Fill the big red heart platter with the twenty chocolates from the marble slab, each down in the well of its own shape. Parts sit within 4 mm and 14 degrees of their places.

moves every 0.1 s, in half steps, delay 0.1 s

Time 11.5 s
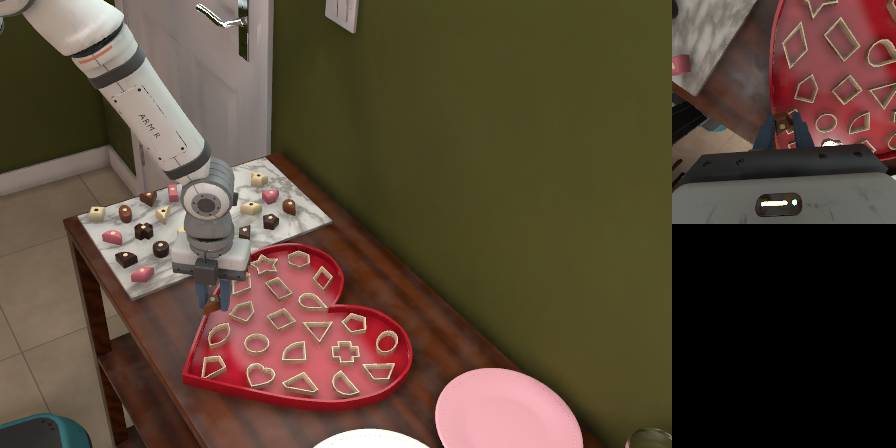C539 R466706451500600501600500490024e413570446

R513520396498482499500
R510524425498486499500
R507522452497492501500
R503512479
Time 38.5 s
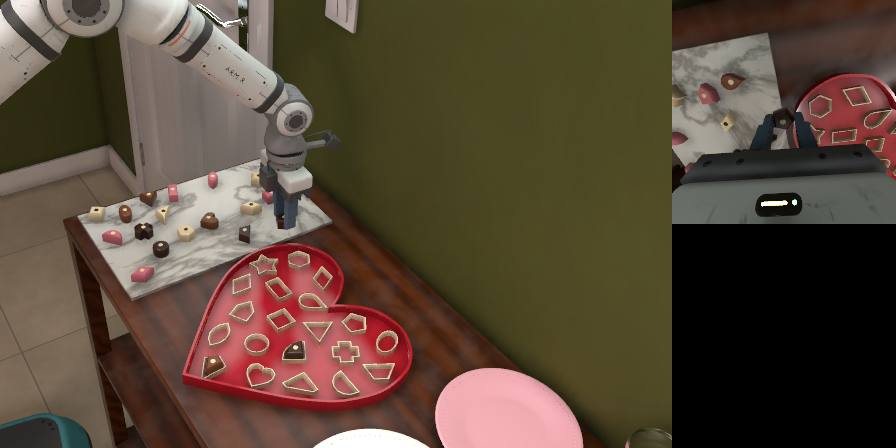C539 R492704503500600500554500416030e424588474

R576498379500476500500
R579500378498476499500
R578500379498474499500
R578502379498474499500
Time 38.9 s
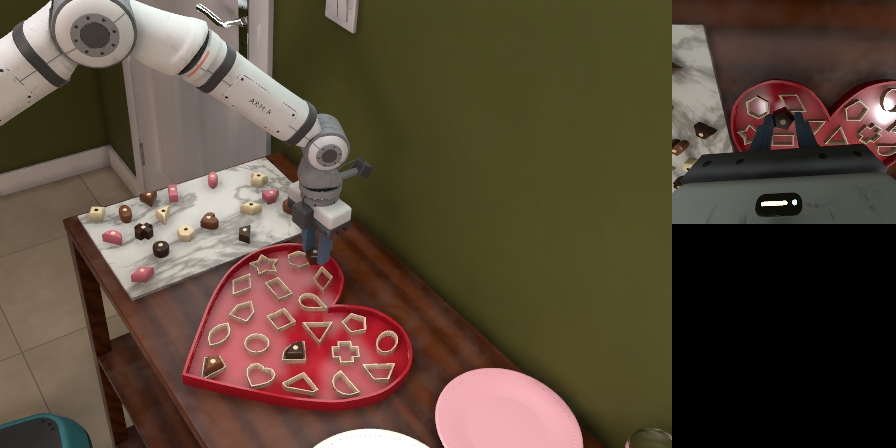C539 R508704479500600500568500426030e432592462

R572510388498478499500
R561518402498480499500
R544524428500486500500
R530520454500490500500
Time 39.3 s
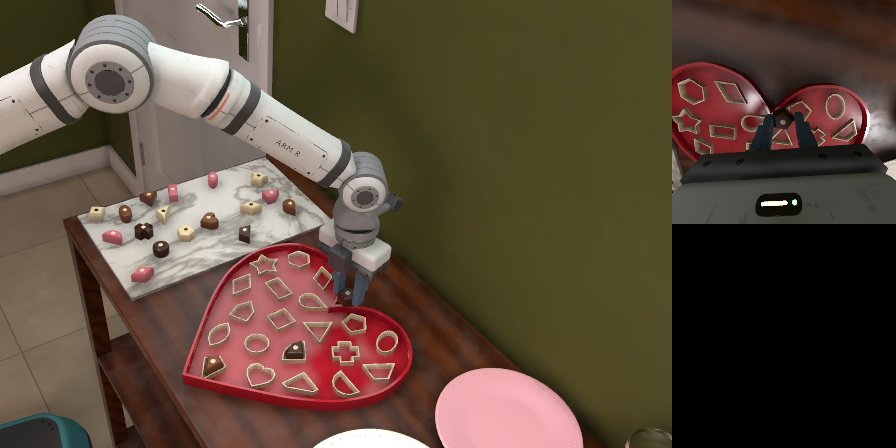C539 R521706458500600500578500438030e440601451

R514512480
hold
hold
hold
hold
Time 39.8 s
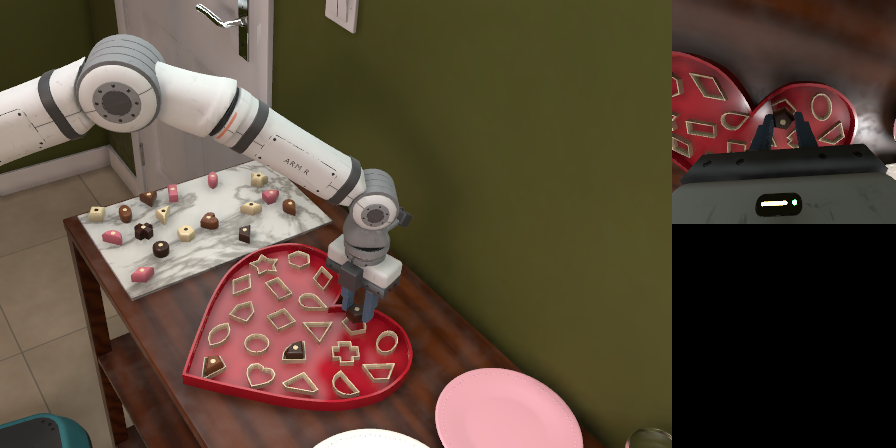C539 R524708454500600500580501440030e442606448

R500512500
R501524498
R501530498
R500522500
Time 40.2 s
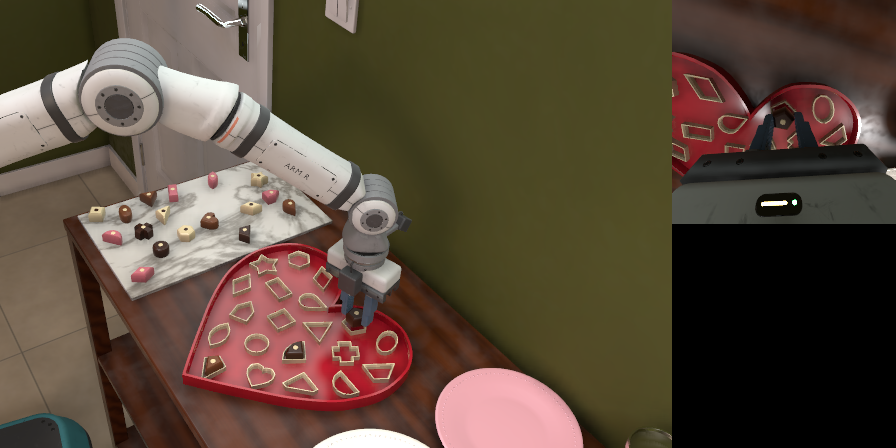C539 R524712454500600500580500440030e443607448

R500512500
hold
R500500500
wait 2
R500500500500500500508
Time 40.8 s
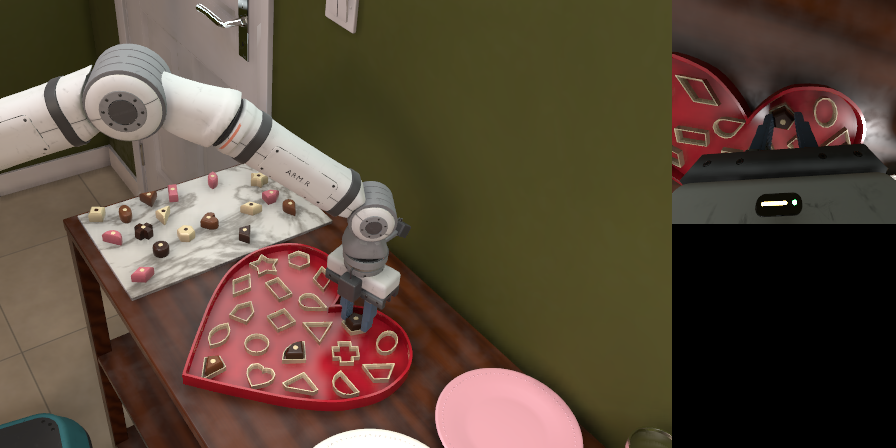C539 R524714454500600500580500440030e444609448

hold
hold
hold
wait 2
R500482500
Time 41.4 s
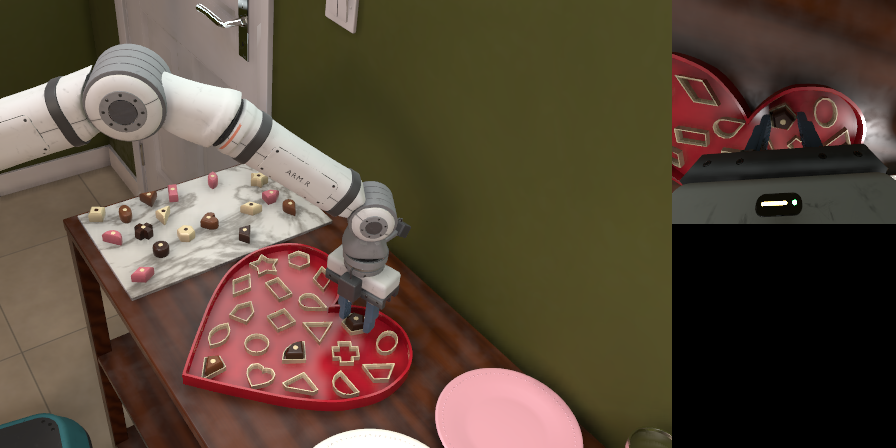C539 R524714454500600500580500440038e444609448

R499464502501502498500
R493454515501508498500
R483458532500516500500
R471468562499532502500
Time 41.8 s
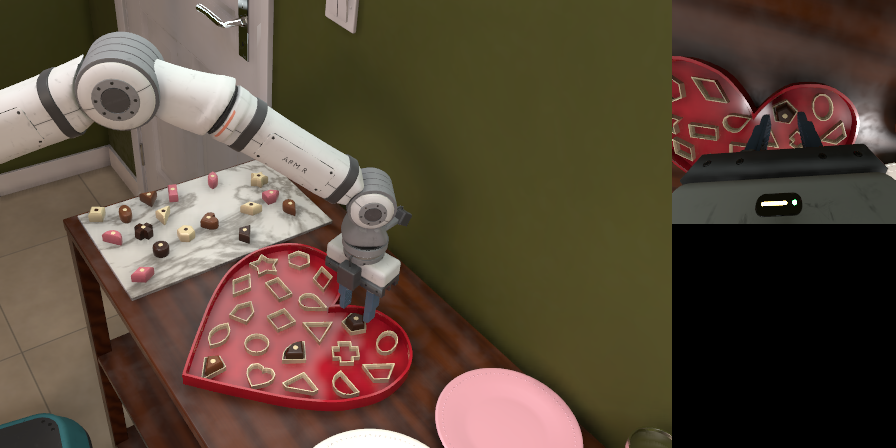C539 R524708456501600501578500437038e442605448

R458478586500546500500
R443490608500558500500
R433496617500564500500
R424500617502566501500
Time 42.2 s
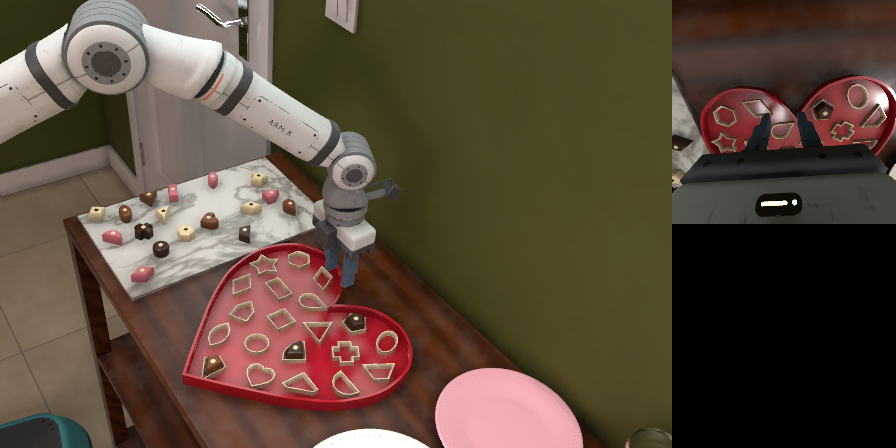C539 R515704474500600500553500415038e437598456

R419500613502566501500
R419498613502568501500
R426498618502568501500
R437500623502568501500
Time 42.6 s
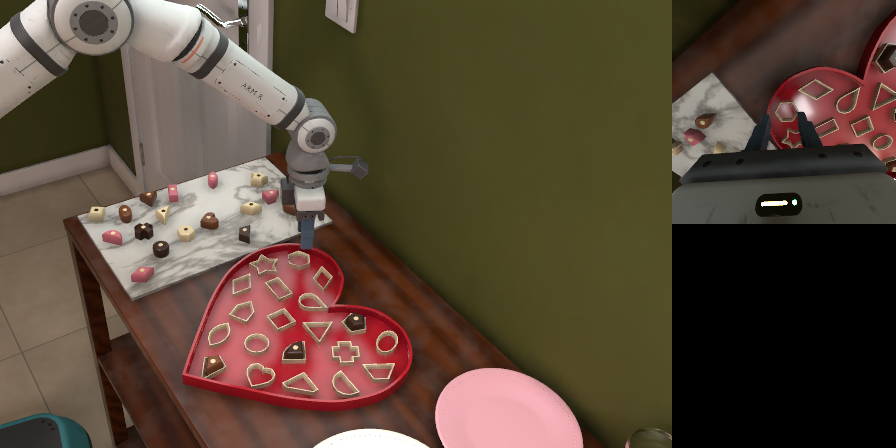C539 R499704496500600500509500400038e429591468

R451502625502566501500
R475512621502562501500
R496522608502554501500
R509524581500540500500
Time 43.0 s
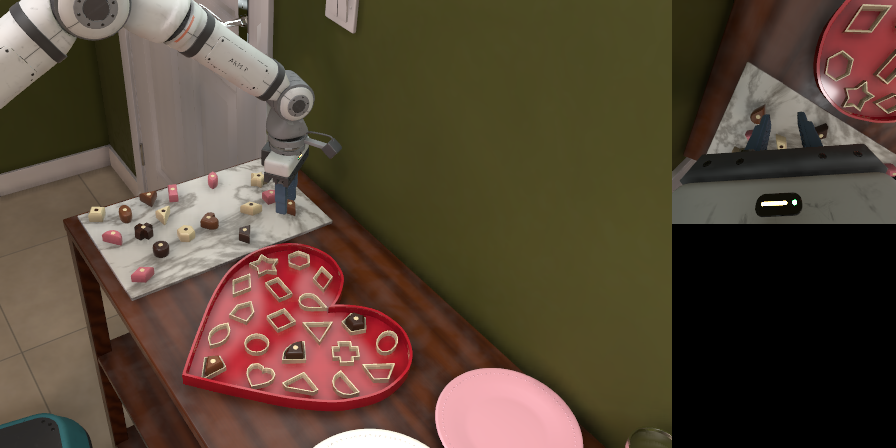C539 R491705521500600500466500406038e424592481

R509520553501526498500
R504510524
hold
R500500500502500501500
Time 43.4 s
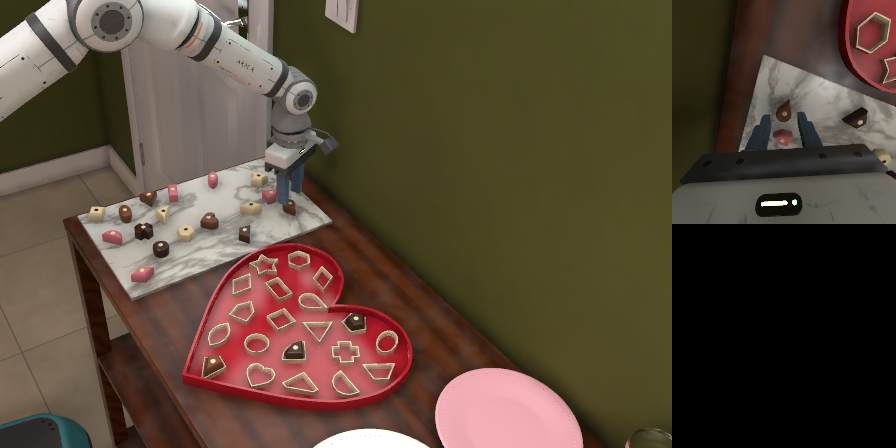C539 R492709530501600499451500413038e426600488

hold
hold
hold
R500512500500496500500
R500524500500492500500
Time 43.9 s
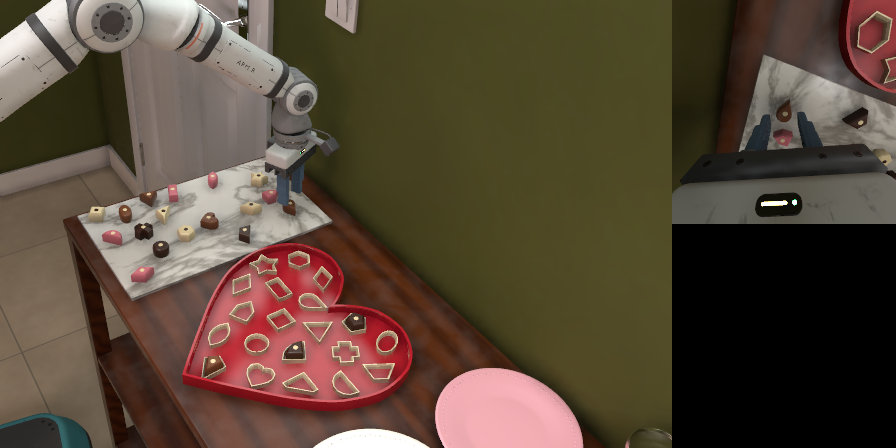C539 R492709530500600500451500413038e426600488

R500528500
R500522500500496500500
R498512499
hold
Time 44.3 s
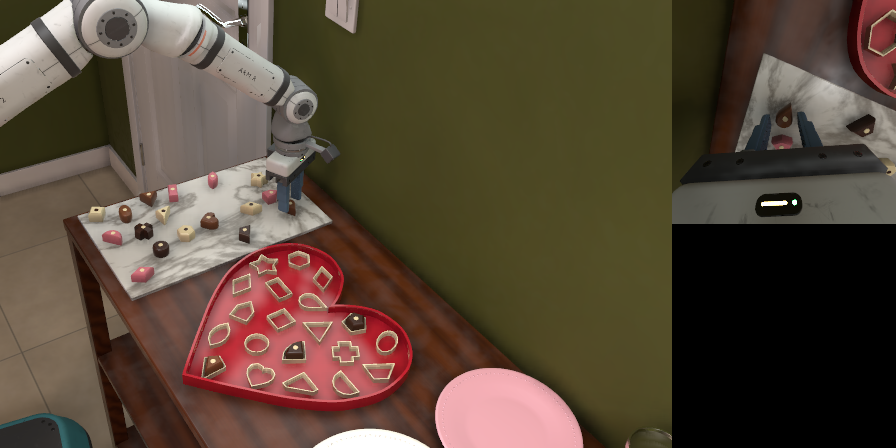C539 R492713530500600500455500411038e427602488

R500500500
hold
hold
R500500500500500500485
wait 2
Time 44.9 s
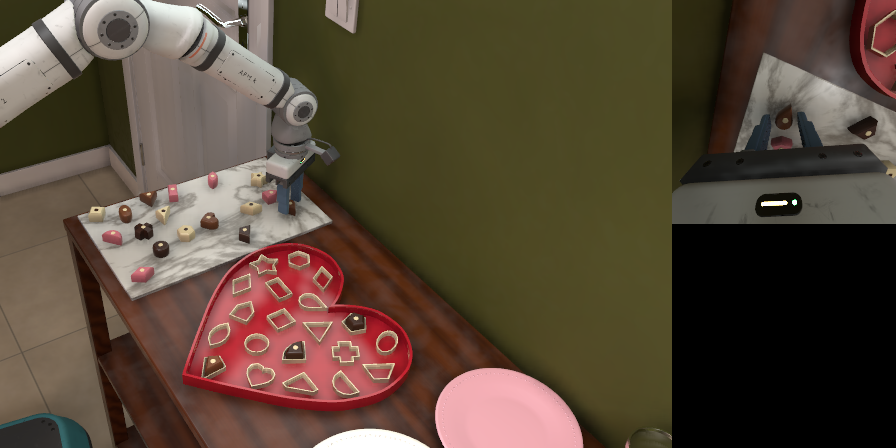C539 R492714530500600500455500411038e427603489

hold
hold
hold
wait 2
R498482499
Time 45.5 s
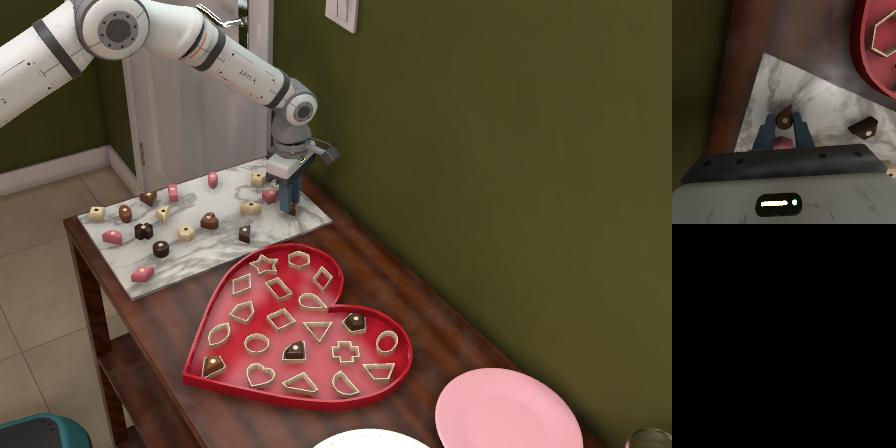C539 R492714530500600500455500411025e427603489

R499464497
R496452485500498500500
R495456467500492500500
R496468437500484500500
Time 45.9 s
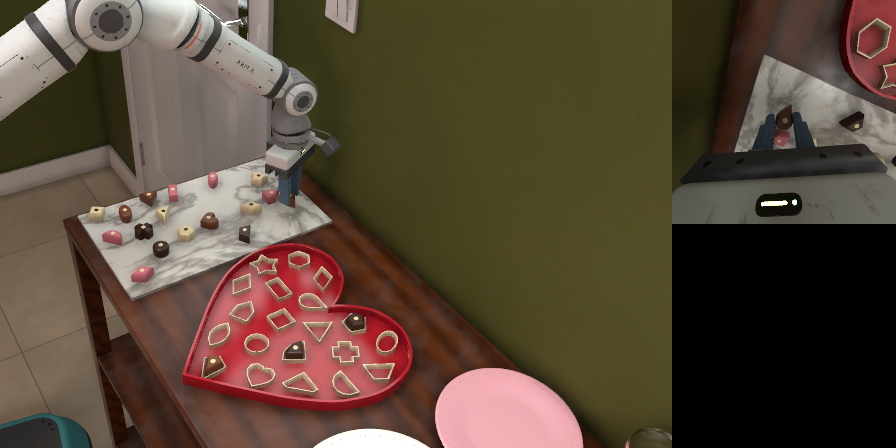C539 R491708528500600500456500410025e426599487

R502478410500478500500
R510490388498474499500
R519496379498470499500
R523500374497468501500
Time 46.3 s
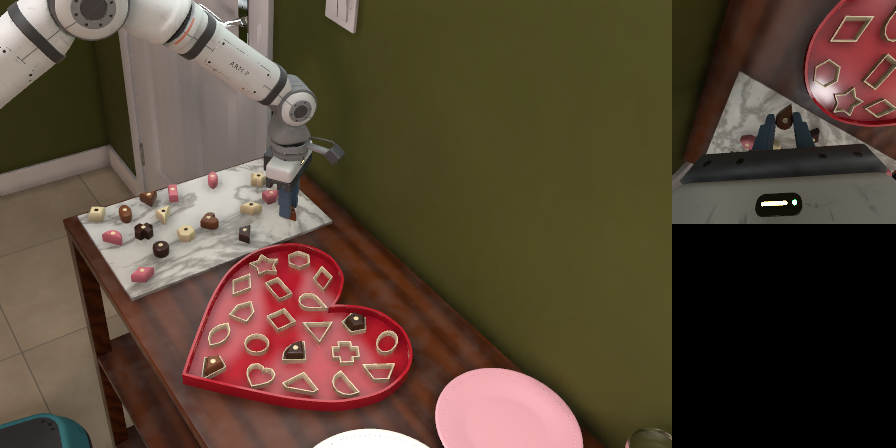C539 R493704510501600500471500404025e424591478

R527500374499468502500
R529500375499468502500
R535500377498468499500
R532508387498470499500
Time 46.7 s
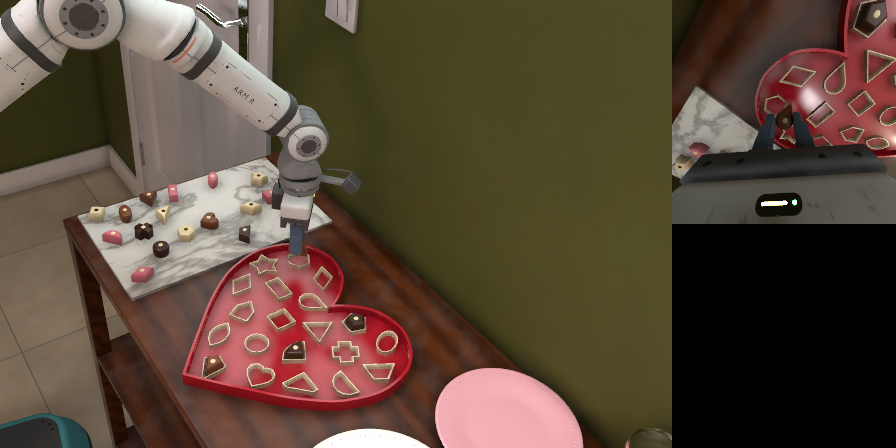C539 R497704488500600500490500400025e427588465

R530520402498474499500
R523524427500482500500
R515520454500488500500
R507510479
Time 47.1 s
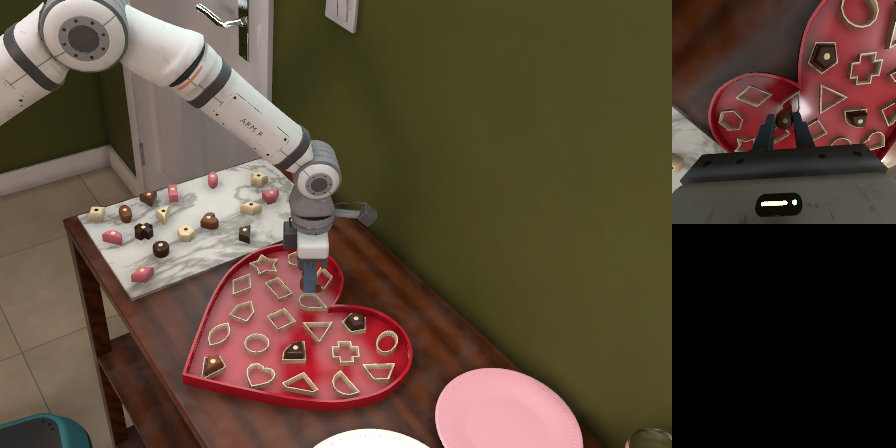C539 R504708467500600501509501400025e432590455

R503504493498498499500
hold
hold
hold
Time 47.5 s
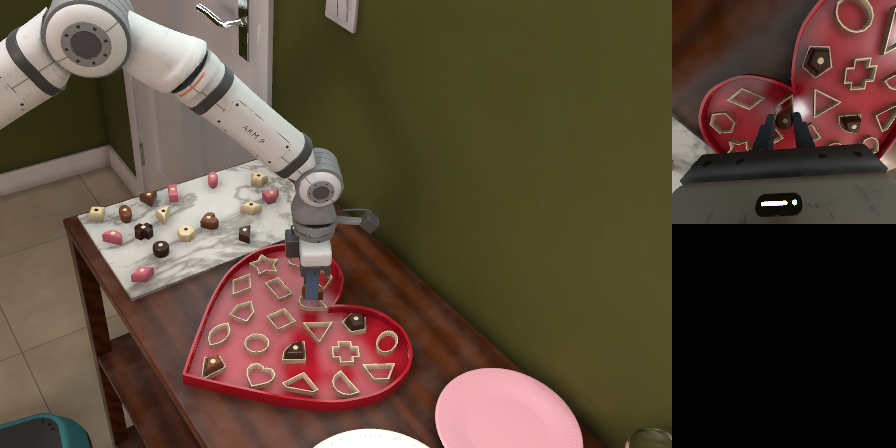C539 R504709466500600500511500401025e433591454

R502512501
R502524501
R502528501
R500524500
hold
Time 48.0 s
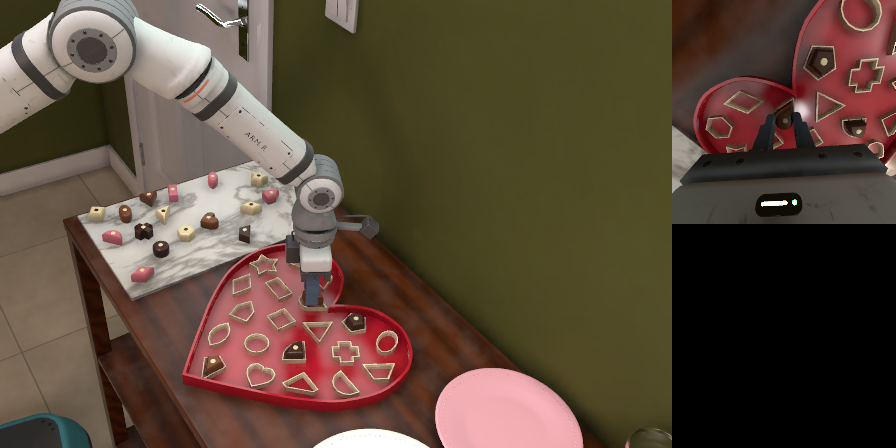C539 R505712466500600500511500401025e434594454

hold
hold
R498500499500500500508
hold
